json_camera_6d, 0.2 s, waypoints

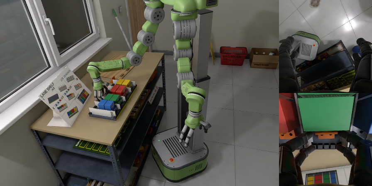R -282 34 1580, 16 83 54, -32 56 -77, 52, tips 18 -33 147, 18 34 146, -18 33 146, -18 -33 146. L 282 223 1073, 10 82 56, -81 40 -44, 126, tips 18 74 147, 18 -74 147, -18 -74 147, -18 74 147. Base. Camera 957, -10 -82 -56
{"right": {"position": [-0.282, 0.034, 1.580], "rotation": [0.933, 0.047, -0.356, -0.320, 0.559, -0.765], "gripper": 0.052, "thumb": [0.018, -0.033, 0.147], "index": [0.018, 0.034, 0.146], "middle": [-0.018, 0.033, 0.146], "ring": [-0.018, -0.033, 0.146]}, "left": {"position": [0.282, 0.223, 1.073], "rotation": [0.581, 0.407, -0.705, -0.808, 0.397, -0.436], "gripper": 0.126, "thumb": [0.018, 0.074, 0.147], "index": [0.018, -0.074, 0.147], "middle": [-0.018, -0.074, 0.147], "ring": [-0.018, 0.074, 0.147]}, "base": [0.000, 0.000, 0.000]}

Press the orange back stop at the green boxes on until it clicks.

{"right": {"position": [-0.295, 0.034, 1.583], "rotation": [0.943, 0.143, -0.301, -0.328, 0.559, -0.762], "gripper": 0.019, "thumb": [0.018, -0.016, 0.147], "index": [0.018, 0.016, 0.146], "middle": [-0.018, 0.016, 0.147], "ring": [-0.018, -0.016, 0.146]}, "left": {"position": [0.282, 0.223, 1.074], "rotation": [0.573, 0.413, -0.708, -0.814, 0.392, -0.430], "gripper": 0.126, "thumb": [0.018, 0.074, 0.147], "index": [0.018, -0.074, 0.147], "middle": [-0.018, -0.074, 0.147], "ring": [-0.018, 0.074, 0.147]}, "base": [0.000, 0.000, 0.000]}
